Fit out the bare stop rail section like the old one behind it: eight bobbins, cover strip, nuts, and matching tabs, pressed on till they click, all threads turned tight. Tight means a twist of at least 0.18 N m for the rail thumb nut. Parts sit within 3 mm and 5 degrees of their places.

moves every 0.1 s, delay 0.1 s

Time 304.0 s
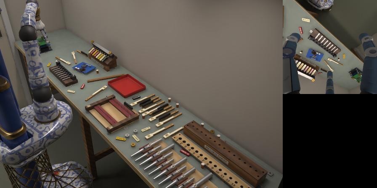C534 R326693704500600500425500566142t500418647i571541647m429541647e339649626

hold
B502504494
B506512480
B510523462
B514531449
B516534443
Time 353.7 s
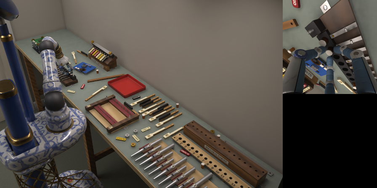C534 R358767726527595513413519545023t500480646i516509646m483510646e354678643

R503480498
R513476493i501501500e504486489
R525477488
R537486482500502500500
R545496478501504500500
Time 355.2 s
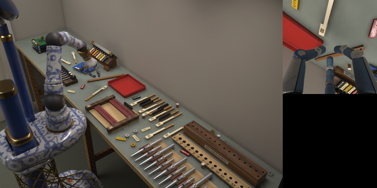C534 R418756695531594512435511575024t500480646i517510646m483510646e375656621

R547500477503511500500e511497495
R547500477503511500500e513498495
R547500477503511500500
R548500476504511500500
R548500476504511500500
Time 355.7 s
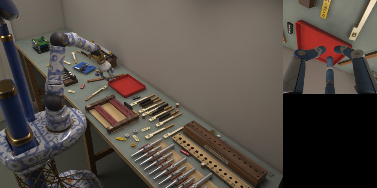C534 R444756681533594512452506587024t500480646i517510646m483510646e382655618

R548499476503511500500
R547499477503511500500
R547500477504511500500
R547500476504511500500
R547500476504511500500
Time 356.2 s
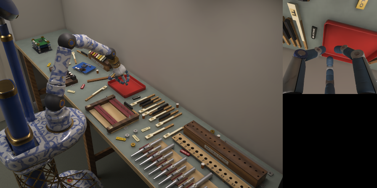C534 R470756668534593511471499596024t500480646i517510646m483510646e393656616

R547500477504511500500
R547500477504511499500
R547500477504511499500
R548500476504511500500e525513500
R548500476504511500500
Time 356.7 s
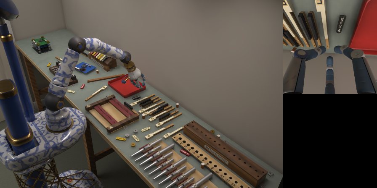C534 R496756654537592511492492599024t500480646i517510646m483510646e407661615

R548500477505511499500
R548500476505511499500
R547500476504511500500
R548500476504510500500
R547500477504508499500
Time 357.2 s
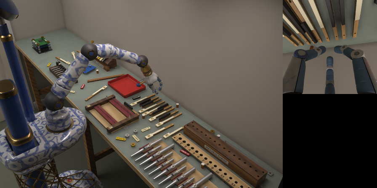C534 R522756641538592510513484598024t500480646i517510646m483510646e423671613

R547500476503506499500
R546502477502505499500
R540511481
R530520486
R517523492
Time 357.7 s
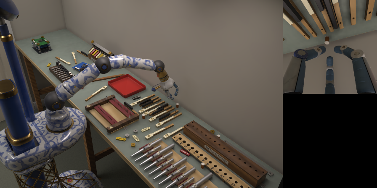C534 R545760629539592510521481596024t500480646i517510646m483510646e441688606

R506520497
R501511500
hold
hold
hold
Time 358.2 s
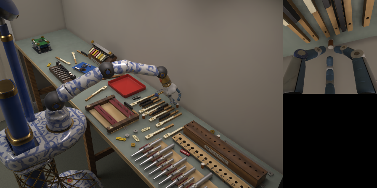C534 R549767627540591510521480596024t500480646i517510646m483510646e445696605

R500500500
R500502500t500497500i503501500m497501500
R504511502
R507519504i502501500
R509522504
R507518503
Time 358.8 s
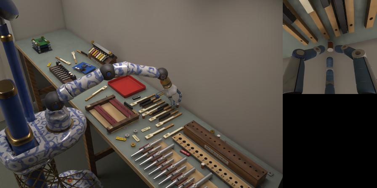C534 R550771628540591510521480596029t500477646i520511646m480511646e447700605

R504511501
hold
hold
R500499500
Rt500502500i498499500m502499500
Rt500507500i493496500m507496500
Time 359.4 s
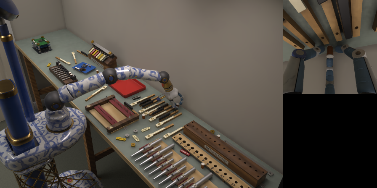C534 R552776629540591510521480596030t500477646i520511646m480511647e449706605

Rt500502500i498499499m502499499
Rt500504499i494497498m506497498
Rt500503500i497498500m503499500
hold
Rt500503501i498499501m502499501
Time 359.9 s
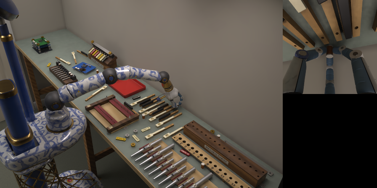C534 R552776629540591510521480596017t500483646i514508646m485508646e449706605

Rt500500499i499499499m502499499
Rt500504497i494496496m506496496
Rt500507496i489494494m511494494
Rt500509496i489494494m511494494
Rm509495495
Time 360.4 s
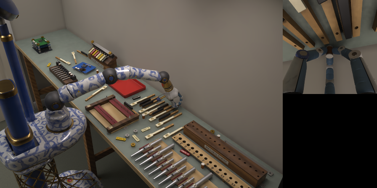C534 R552776629540591510521480596013t500484645i512507645m488507645e449706605

hold
hold
R499488500
R497477501
R490471505
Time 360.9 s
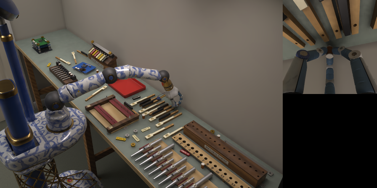C534 R552773629540591510521480596013t500485645i512507645m488507645e448705605

R482471509
R473474514500499501500
R466481517e473464515
R460487520499499501500e469464517
R457491522499499502500
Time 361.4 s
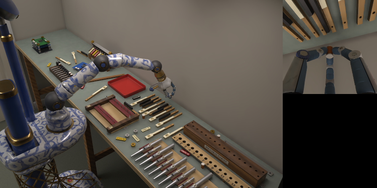C534 R538760636539591511520480596013t500485645i512507645m488507645e438687610

R455495522i491493495m508495496
R452498523499500502500
R452499524499499502500
R452499525499499502500
R452499524499499502500
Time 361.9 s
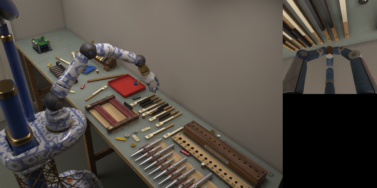C534 R513758649537592510519481596013t500485645i512507645m488507645e421671616

R451500525499499502500
R451500524499500502500
R453499524499500502500
R452499525499499502500
R452500524499499502500
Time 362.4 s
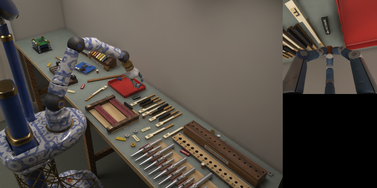C534 R486758663535593509519483597013t500485645i512507645m488507645e404663620

R452500524500499502500e472494506
R452500524500499502500
R452499524499499502500
R451500524499499502500
R451500524
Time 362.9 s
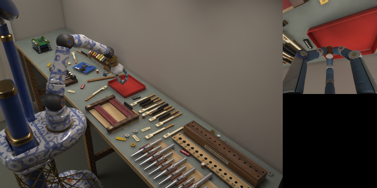C534 R460758677532594509517485597013t500485645i512507645m488507645e388659623

R452499524500500502500
R452499524499499502500
R452500525499499502500
R451500525
R452500524500499502500
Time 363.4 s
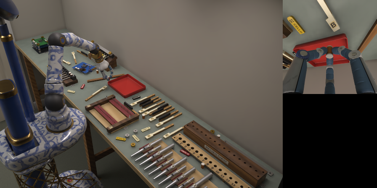C534 R433758691530595508517486598013t500485645i512507645m488507645e376659626

R452500524i491492494
R452500524500499502500e479507509
R451500524
R452500524500499501500
R453499524499499502500
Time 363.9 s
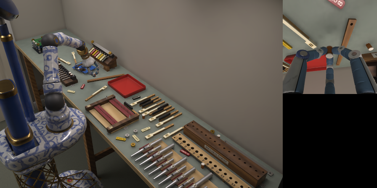C534 R406758705527596509516487598013t500485645i513506645m488507645e365662630

R453500524
R452500524
R452500524500499502500
R454500523
R456501522
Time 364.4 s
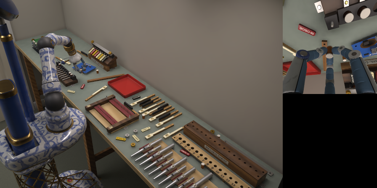C534 R380758718524597508515489598013t500485645i513506645m488507645e356670636

R457501521500499501500i490493494m507495496
R460502521500499502500
R464503519
R468506516
R479510510501499501500
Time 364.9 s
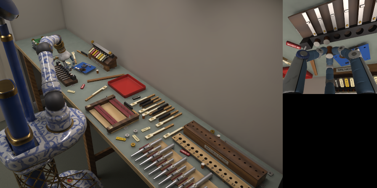C534 R358760730523597507514489598013t500485645i512506645m488507645e349682645

R491513505
R497509502
hold
hold
hold
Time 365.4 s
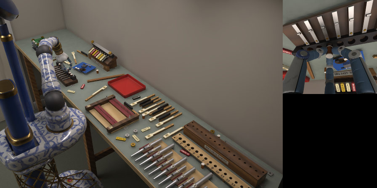C534 R354764732522597508514489598013t500485645i512506645m488507645e347688647

hold
hold
R500501499
R499502499
R499503500
R500504500
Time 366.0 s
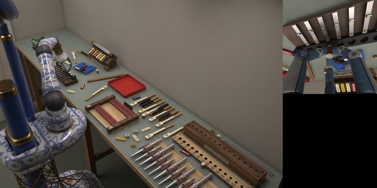C534 R353765732522597508513489598013t500485645i512506645m488507645e347687647

R501505500
R501505499
R500505499m506495497
R500504500
R500502500
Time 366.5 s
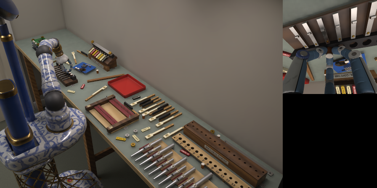C534 R354768732522597508513489598013t500485645i512506645m488506645e347688648

R500500500
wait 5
Ri492493495m506496497
Rt500503499i496497498m503498499
Rt500499500i501500500m499500500
Ri501501500
Rt500498500i501501500m499501500
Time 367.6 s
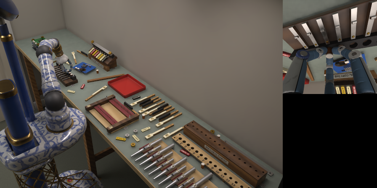C534 R354768732522597508513489598014t500484646i513507646m487507646e347688648

Rt500497500i502501500m498501500
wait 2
Rt500498501
Rt500498501
Ri501500500
hold
Rt500498501
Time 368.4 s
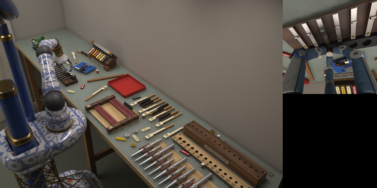C534 R354768732522597508513489598019t500482645i515508645m484508646e347688648

Rt500497501
R500495500
R500487500
R500479500t500500501i501501500m499501500
R501473499t500501500i502501500
R501475500t500501500i502502501m498502501
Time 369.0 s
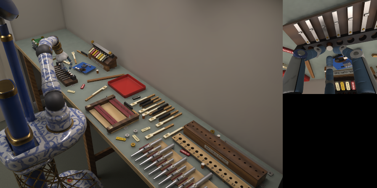C534 R354761732522597508513489598022t500479647i516509645m484509646e347687647

R500480500t500499500
R499490500t500499500i501501501
hold
R500499500
hold
Rt500504500i504502500m503499500
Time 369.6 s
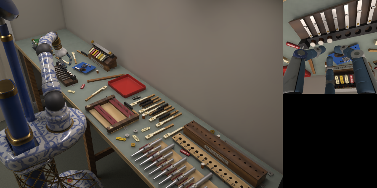C534 R354754732522597508513489598025t500479646i518510647m482510647e348685646

Rt500503501i503502499
Rt500503501m503498500
Rt500504501i503502500m503498501
Ri504502500m503498500
Rt500504500i505502500m503498500
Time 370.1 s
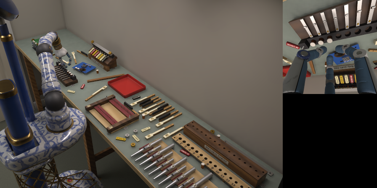C534 R354754732522597508513489598022t500484648i521512646m486508647e348685646

Rt500505500i505502500m503498500
Rt500505499i505503500m503498500
Rt500505499i505503501m503498500
Rm503498499
Rm504498500
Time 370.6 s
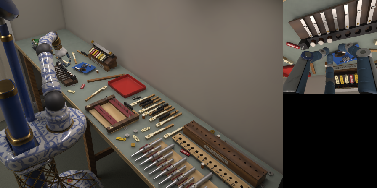C534 R354754732522597508513489598019t500491647i528516646m490506647e348685646

Rm503499499
hold
hold
R500497500
R500492500
R500492500
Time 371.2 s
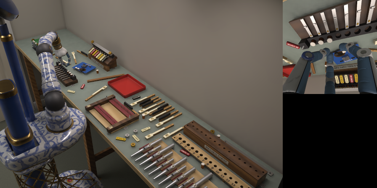C534 R354753732522597508513489598018t500492647i529517647m493505647e348685646

hold
hold
hold
B500497500
B500491500
R501499499 B500482500
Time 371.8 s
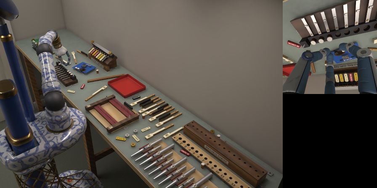C534 R354752732522597508513489598018t500492647i529517647m493505647e349685646

B500474500
B500466500
B500459500
B500452500
B500448500
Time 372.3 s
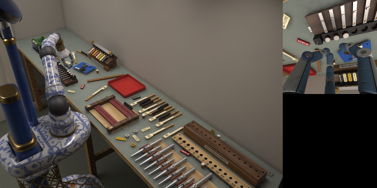C534 R363752719522597508513489598018t500492647i529517647m493505647e358685633

B500443500
B500439500
B500435500
B500434500
B500433500
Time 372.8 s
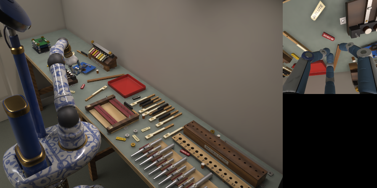C534 R382751693522597508513489598018t500492647i529517647m493505647e377685607

B500435500
B500437499
B500440499
B501442500
B501447500
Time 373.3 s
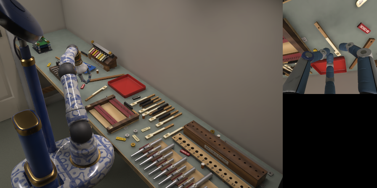C534 R404752665522597508514489598018t500492647i529517647m493505647e398685579

B500452500
B500460500
B500467500
B500474500
B500483500
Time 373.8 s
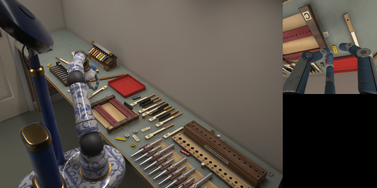C534 R418751645522597508514489598018t500492647i529517647m493505647e413685559

B500491500
hold
hold
hold
hold
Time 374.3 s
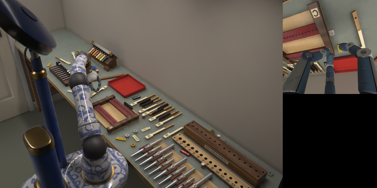C534 R421751641522597508514489598018t500492647i529517647m493505647e416685555

R510500495501506501500
R521501490503512501500
R533500484504519501500
R541501480505525502500
R547502478506529502500
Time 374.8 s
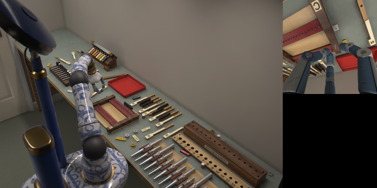C534 R430752637522597508531485594018t500492647i529517647m493505647e418679551

R550502477506530502500
R550502477506530502500
R550502476506530502500
R550501476506530502500
R550501477506530502500
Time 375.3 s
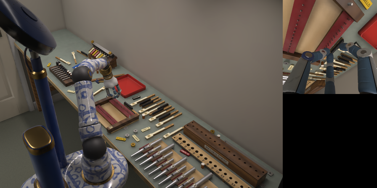C534 R456754624522597507577478560018t500492647i529517647m493505647e425668544

R550502477506530502500e509494496
R551502476506530501500
R549502477506530501500
R550502477506530502500
R550502476506530502500
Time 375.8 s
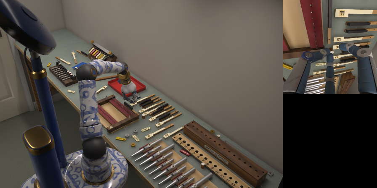C534 R484755610522597506597478505018t500492647i529517647m493505647e431664541

R550502476506531501500
R550502477506530501500
R550503477506530501500
R550503476506530501500
R550502476506530501500
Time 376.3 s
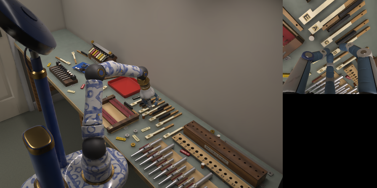C534 R511756597522598505584484448018t500492647i529517647m493505647e441665543

R551502476507530501500
R550502477507530501500
R549502477506530501500e526516509
R550503476506530501500e528518509
R550503477506530501500
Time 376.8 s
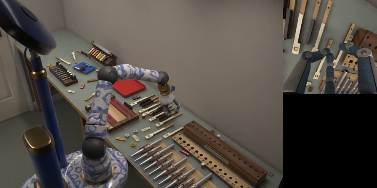C534 R539757584522598504542495409018t500492647i529517647m493505647e455672547

R550502476507530500500
R549502477507530500500
R550502476506530500500
R550503476506530501500
R548503478507529500500
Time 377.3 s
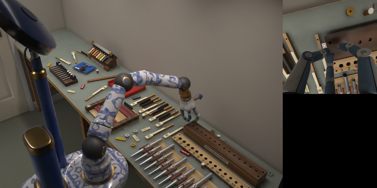C534 R566759570522598503485506401018t500492647i529517647m493505647e475683548

R548503478507529500500
R545503479506527500500
R542505480506525500500
R538506482505523500500
R528509488504516499500
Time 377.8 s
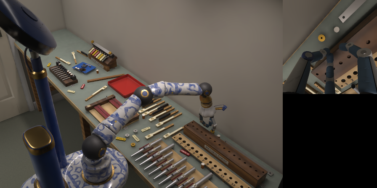C534 R591761558521598502437516424018t500492647i529517647m493505647e498698539

R516511493503509499500
R506507498502504499500
R502502499
R500499500500500500500
hold
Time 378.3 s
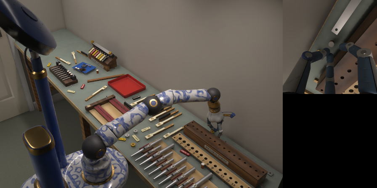C534 R600765554522597503425519437018t500492647i529517647m493505647e506705533

R500500500
R500501501
R502509503
R505518505
R505520505500500499500
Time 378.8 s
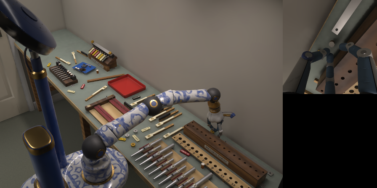C534 R600767554522598503425519437018t500492647i529517647m493505647e507707533

R504517504
R502512502
R503509500
R501505500
hold
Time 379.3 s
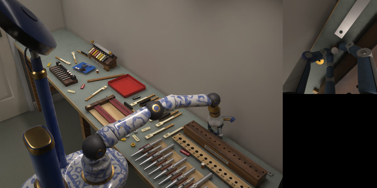C534 R602775556523597502425519437018t500492647i529517647m493505647e509713532

hold
hold
R501500499
hold
R500500499
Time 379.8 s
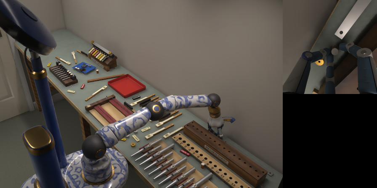C534 R602776556523597503425519437018t500492647i529517647m493505647e509713532

hold
hold
Ri496498501
hold
hold
Ri496498501
